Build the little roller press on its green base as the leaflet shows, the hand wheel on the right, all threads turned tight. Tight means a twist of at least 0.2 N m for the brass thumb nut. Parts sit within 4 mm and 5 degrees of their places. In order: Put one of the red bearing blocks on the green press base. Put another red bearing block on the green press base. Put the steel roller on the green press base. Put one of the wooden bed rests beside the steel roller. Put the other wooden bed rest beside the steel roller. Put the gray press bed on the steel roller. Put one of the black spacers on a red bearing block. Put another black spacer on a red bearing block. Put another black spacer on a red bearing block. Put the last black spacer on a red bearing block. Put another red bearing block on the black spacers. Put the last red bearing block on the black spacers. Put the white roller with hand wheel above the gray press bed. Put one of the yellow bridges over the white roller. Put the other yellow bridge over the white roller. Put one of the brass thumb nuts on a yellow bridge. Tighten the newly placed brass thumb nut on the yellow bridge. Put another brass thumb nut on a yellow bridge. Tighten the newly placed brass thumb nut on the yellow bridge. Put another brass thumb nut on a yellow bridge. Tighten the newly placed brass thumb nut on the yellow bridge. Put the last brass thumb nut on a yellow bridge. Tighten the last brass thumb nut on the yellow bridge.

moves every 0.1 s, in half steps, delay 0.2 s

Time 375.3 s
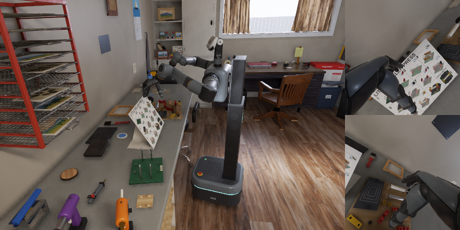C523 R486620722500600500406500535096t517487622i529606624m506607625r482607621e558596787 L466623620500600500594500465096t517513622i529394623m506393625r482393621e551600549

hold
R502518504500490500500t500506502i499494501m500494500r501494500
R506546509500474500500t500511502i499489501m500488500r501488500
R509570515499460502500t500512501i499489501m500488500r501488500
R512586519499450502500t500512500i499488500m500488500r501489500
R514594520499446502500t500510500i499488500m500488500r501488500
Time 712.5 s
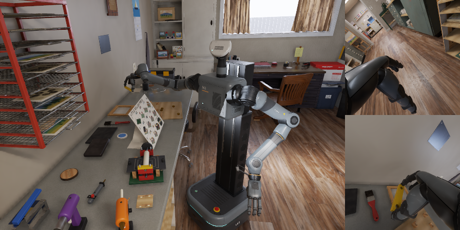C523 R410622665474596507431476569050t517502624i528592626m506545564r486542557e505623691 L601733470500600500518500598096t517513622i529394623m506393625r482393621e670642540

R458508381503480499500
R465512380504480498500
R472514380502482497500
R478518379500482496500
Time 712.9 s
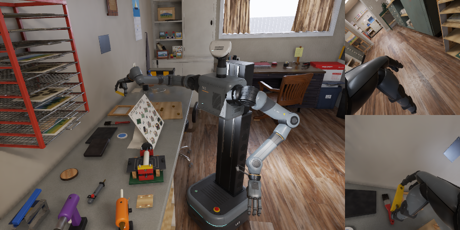C523 R399623636475596507421475556050t517502624i528592626m506545564r486542557e492611683 L601733470500600499518500598096t517513622i529394623m506393625r482393621e670642540

R485522376500482496500
R494526372501482494500
R503528373501480494500
R512530376501482494500
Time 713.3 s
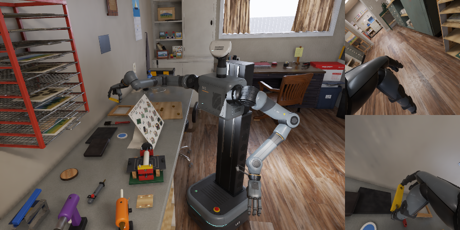C523 R395627614477597506414477547050t517502624i528592626m506545564r486542557e479615667 L601733470500600499518501598096t517513622i529394623m506393625r482393621e670642540

R522532380501484494500
R531534383501482494500e479520431
R542538390500482493500e485518437
R552540396500484493500t501514500e491520443
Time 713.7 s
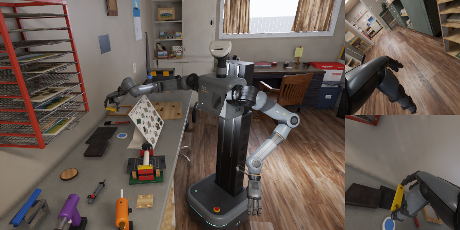C523 R398635586482598505408482535050t517502624i528592626m506545564r486542557e472620650 L601733470500600500518500598096t517513622i529394623m506393625r482393621e670642540

R560540401500484493500
R571538407498484492500
R578540414498484492500
R587540422498484492500
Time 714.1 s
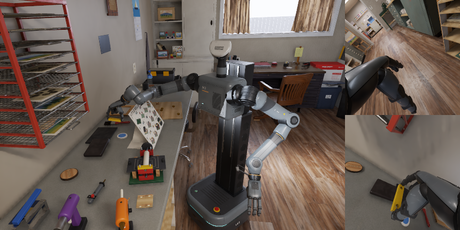C523 R410643564487599504404487523050t516502624i528592626m506545564r486542557e470626637 L601733470500600500518500598096t517513622i529394623m506393625r482393621e670642540

R594542431500484493500e507526465
R598542440500486493500e510526469
R601542447497488493500e513530471
R603546455499492495500
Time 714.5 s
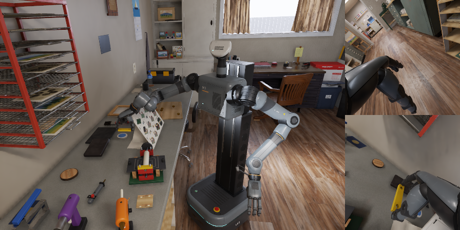C523 R432654545493600502401493510050t516502624i528592626m506545564r486542557e472632629 L601733470500600500518500598096t517513622i529394623m506393625r482393621e670642540

R599550464499498495500
R579556478
R554558488
R526536495
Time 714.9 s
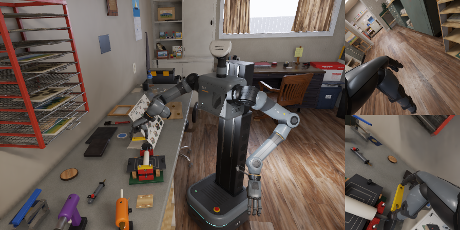C523 R451664537496600500400496507050t516502624i528592626m506545564r486542557e476640623 L601733470500600500518500598096t517513622i529394623m506393625r482393621e670642540

R508510498
R503500499501500498500
R500500500
hold
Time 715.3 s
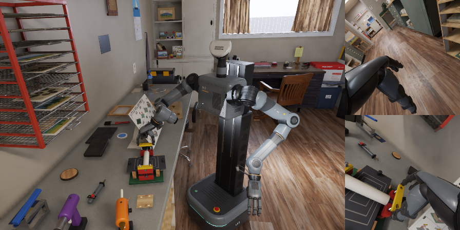C523 R456670536496600500400496507050t516502624i528592626m506545564r486542557e478643622 L601733470500600500518500598096t517513622i529394623m506393625r482393621e670642540

R499502502496500500500
R500504500493498500500
R500506500
R500508500498500499500
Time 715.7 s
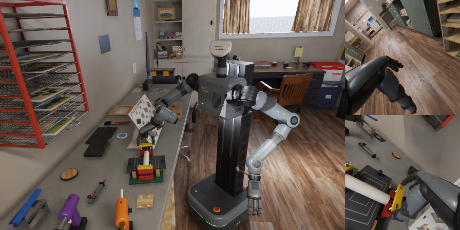C523 R456671536497600498400497507050t516502624i528592626m506545564r486542557e478643624 L601733470500600500518500598096t517513622i529394623m506393625r482393621e670642540

R500508500
R500508500
R500506500
R500504500
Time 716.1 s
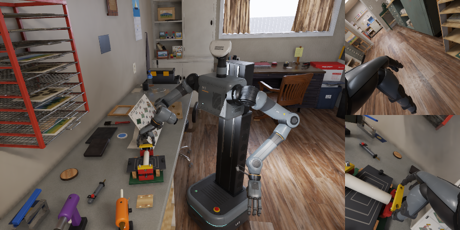C523 R456672536497600497400497507050t516502624i528592626m506545564r486542557e479644624 L601733470500600500518500598096t517513622i529394623m506393625r482393621e670642540

R500506500e496496502
R502508501
R499506502
R500508500
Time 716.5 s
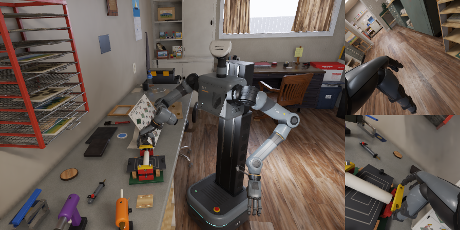C523 R456674536497600497400497507050t516502624i528592626m506545564r486542557e478644624 L601733470500600500518500598096t517513622i529394623m506393625r482393621e670642540

R500510500
R500510500
R500510500
R500510500
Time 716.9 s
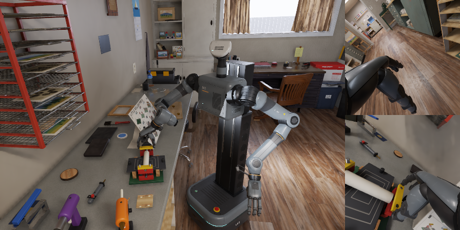C523 R456676536497600497400497507050t516502624i528592626m506545564r486542557e479644625 L601733470500600500518500598096t517513622i529394623m506393625r482393621e670642540

R500510500
R502510501
R502510501
R500508500
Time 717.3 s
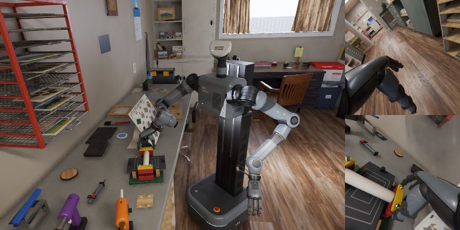C523 R456678536497600497400497507050t516502624i528592626m506545564r486542557e479645625 L601733470500600500518500598096t517513622i529394623m506393625r482393621e670642540

R500506500
hold
hold
R500500500
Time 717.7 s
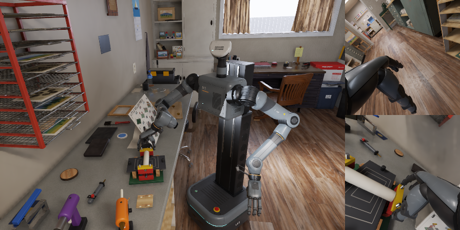C523 R456679536497600497400497507050t516502624i528592626m506545564r486542557e479645625 L601733470500600500518500598096t517513622i529394623m506393625r482393621e670642540

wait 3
R500500500
hold
Rt503514501
hold
Rt502510501i499490501
R500502500t500503500i500497500
R500504500500502500500t499500500i500501500
Rt499499500i500501500
R500502500500498500500t500498500i500502500
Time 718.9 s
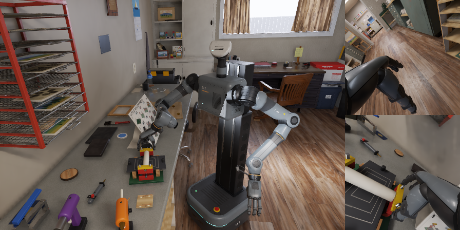C523 R456679536497600497400497507052t516501624i528593626m506545564r486542557e480646625 L601733470500600500518500598096t517513622i529394623m506393625r482393621e670642540

Rt500498500i500502500
Rt501492500i501506500m500500502r500499502
Rm500500506r500499505
R500496500i500502500m500498507r500498506
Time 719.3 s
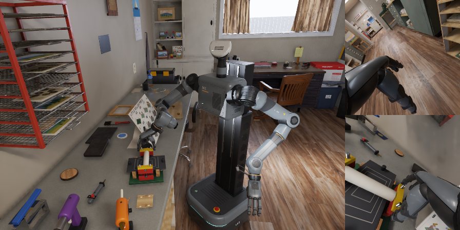C523 R456679536497600497400497506058t516497624i528598625m506545564r487542557e480646625 L601733470500600500518500598096t517513622i529394623m506393625r482393621e670642540

R499476502i500500499m500499507r500499506
R499456502i500500499m500500505r500499505
R500446500i500501500m500501504
R500450500r500500502
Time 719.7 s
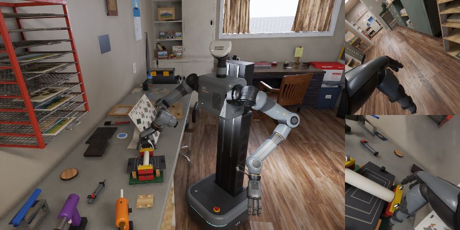C523 R456673536497600497400497506063t517492623i528600625m506544573r487540565e479644625 L601733470500600500518500598096t517513622i529394623m506393625r482393621e670642540

R500470500
hold
R500500500
hold
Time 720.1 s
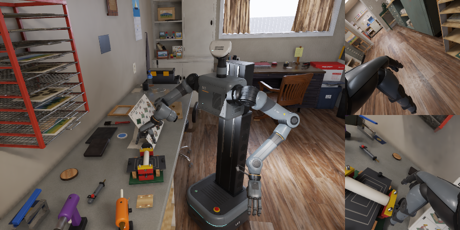C523 R456667536497600497400497506064t517492623i529601625m506544575r487540566e478643623 L601733470500600500518500598096t517513622i529394623m506393625r482393621e670642540

hold
Rt500499500i500501500m500500506
Rt500498499i500503499m500505523
Rt500496499i500505499m500528543
Ri501505498m500551542
Rm500557525
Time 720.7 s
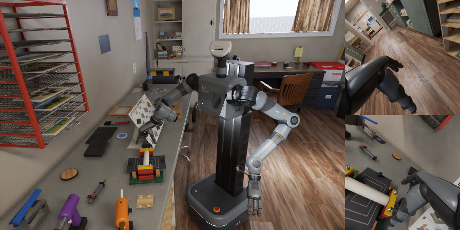C523 R456668536497600497400497506070t517490623i529603625m506550600r487540566e478643623 L601733470500600500518500598096t517513622i529394623m506393625r482393621e670642540

Rt500498499m500532506
Rm500517499
Rt500499500
hold
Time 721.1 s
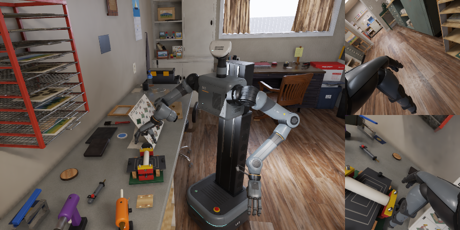C523 R456668536497600497400497506096t517488622i529606623m506602625r487540566e478643623 L601733470500600500518500598096t517513622i529394623m506393625r482393621e670642540

hold
hold
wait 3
R476478504t500503501i499492501m500496500
R452456510t500508502i499486502m500491500e481470507
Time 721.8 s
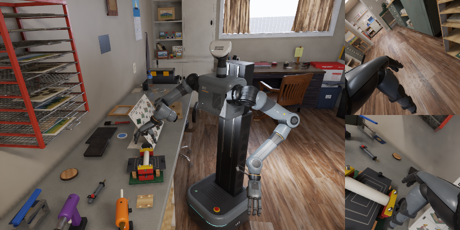C523 R456668536497600497400497506096t517487622i529606623m506607624r487540566e478643623 L601733470500600500518500598096t517513622i529394623m506393625r482393621e670642540

R431442521t500511502i499485501m500488500
R417438532500502500500t500514501i499487500m500488500
R410436544500506500500t500512500i499489500m500488500
R408434551500510500500t500509499i499488500m500488500
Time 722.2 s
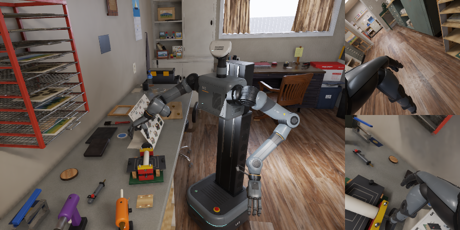C523 R442656540497600497400498507077t517499624i527589625m506595624r487540566e474636627 L601733470500600500518500598096t517513622i529394623m506393625r482393621e670642540

R410438562500510500500t500510500i499488500m500488500e484460535
R414442572502510501500t500511500i500495500m500488500e487460541
R422444581502512501500t500512500i500496500m500495500e492464544
R429448590500512500500t500504500m500495500
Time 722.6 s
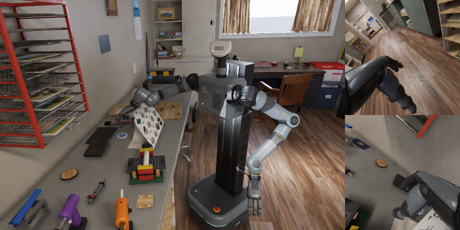C523 R421641556498600498401498515047t517514624i526576625m506578624r487540566e470628634 L601733470500600500518500598096t517513622i529394623m506393625r482393621e670642540

R435454599500512500500t500503500m500497500
R442458603500512500500t500500499i500499500m500499500
R452464609500512500500t500506499i500496499m500497499r500500499
R461468614500512500500t500501500i500499500m500499500r500500501
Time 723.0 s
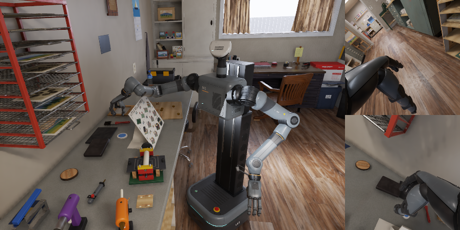C523 R409632575498600498403498523040t517518624i526574625m506575624r487540566e471622646 L601733470500600500518500598096t517513622i529394623m506393625r482393621e670642540

R469474619502512501500t500505500i500498500m500497500r500500499e522476572
R477478622503512499500t500499501i500502501m500500501r500500501e529474576
R485484624501512498500i500502500
R494490625500512500500t500498500m500501500
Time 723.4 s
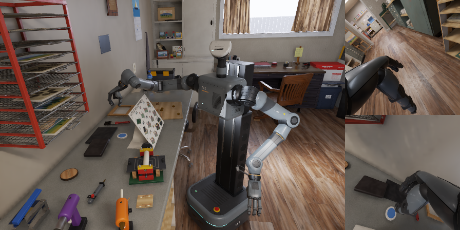C523 R402626602498600498405498532034t517521623i526572625m506573624r487540566e476617661 L601733470500600500518500598096t517513622i529394623m506393625r482393621e670642540

R503496626501512498500
R510500626501512498500
R517506625503512499500
R523510624503512499500
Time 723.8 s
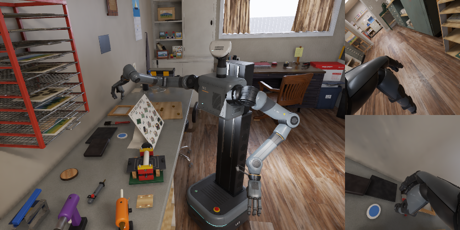C523 R403624629498600498408499540038t517520623i526574625m506574624r487540567e487615678 L601733470500600500518500598096t517513622i529394623m506393625r482393621e670642540

R529514621501512498500
R532520620501514498500
R537524619501514498500
R544528616503514499500
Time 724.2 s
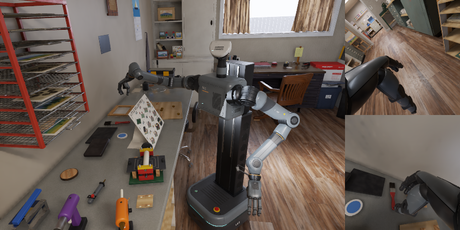C523 R410628659498600498413499549038t517519623i526574625m506574624r487540567e500623687 L601733470500600500518500598096t517513622i529394623m506393625r482393621e670642540

R550532615503514499500
R552534611501514498500
R555538609501514498500
R557542605501514498500
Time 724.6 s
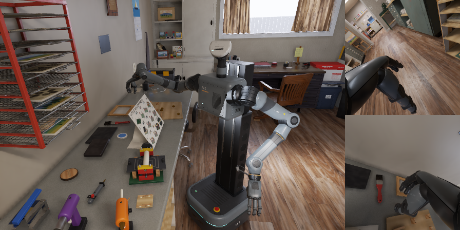C523 R421634684498600499418499557038t517519623i526574625m506574624r487540567e515634692 L601733470500600500518500598096t517513622i529394623m506393625r482393621e670642540

R560546602501514498500
R563548600501514498500e574526505
R566550595501514498500e576522502
R569552591501512498500e573524495
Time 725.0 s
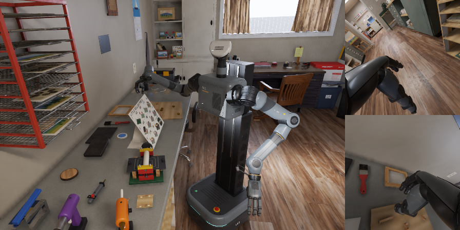C523 R433643704498600499424499564038t517519623i526574625m506574624r487540567e531641693 L601733470500600500518500598096t517513622i529394623m506393625r482393621e670642540

R570556589501512498500e572524490
R570558585501514498500e569520486
R572562582501514498500e567520482
R572568577500514500500e565520479
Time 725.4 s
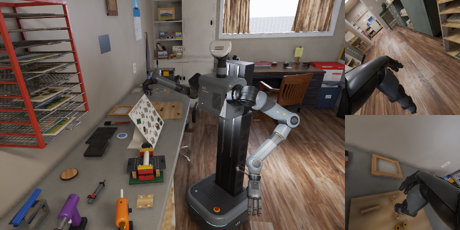C523 R449655723499600499430500572038t517519623i526574625m506574624r487540567e547646691 L601733470500600500518500598096t517513622i529394623m506393625r482393621e670642540

R572574570502514501500
R569576563503512499500
R559574550501510498500
R547570538500510500500
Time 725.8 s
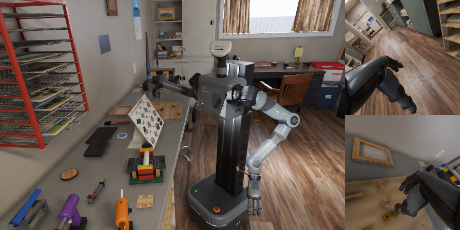C523 R465671739499600500438499578038t517519623i526574625m506574624r487540567e560651685 L601733470500600500518500598096t517513622i529394623m506393625r482393621e670642540

R532564524500506500500
R518552513
R507530504
hold
